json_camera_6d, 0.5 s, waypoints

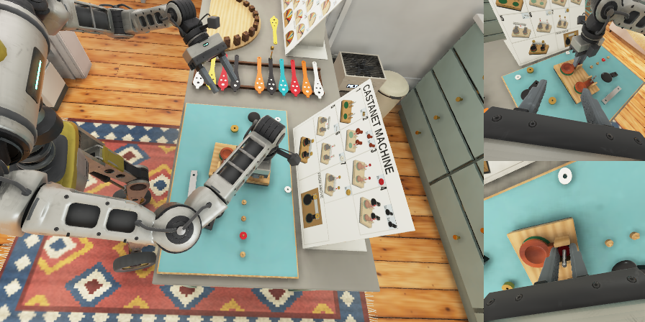R 45 29 765, -9 47 88, -13 87 -47, 19. L -52 -224 720, 52 81 27, -72 58 -38, 61. Base. Camera 745, 8 -47 -88
{"right": {"position": [0.045, 0.029, 0.765], "rotation": [0.988, 0.152, 0.017, -0.126, 0.872, -0.473], "gripper": 0.019}, "left": {"position": [-0.052, -0.224, 0.720], "rotation": [0.463, -0.004, -0.887, -0.718, 0.584, -0.378], "gripper": 0.061}, "base": [0.000, 0.000, 0.000]}

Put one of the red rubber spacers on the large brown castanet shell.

{"right": {"position": [0.045, 0.030, 0.765], "rotation": [0.988, 0.151, 0.016, -0.126, 0.872, -0.472], "gripper": 0.034}, "left": {"position": [-0.052, -0.224, 0.720], "rotation": [0.463, -0.004, -0.887, -0.718, 0.584, -0.378], "gripper": 0.061}, "base": [0.000, 0.000, 0.000]}
